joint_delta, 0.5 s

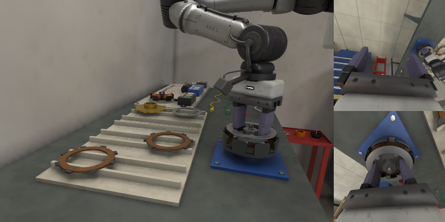R joints 54 81 -82 132 67 -74 83, 320 -369 82, 0 0 -100, -50 -87 0, 49. L joints 98 10 -82 98 100 -98 89, 446 -50 341, 0 0 -100, 0 -100 0, 94. Torso joints 306. Base. Camera 851 -408 249, -92 -27 -27, -29 96 2

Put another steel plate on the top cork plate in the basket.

R487492493489483513502490
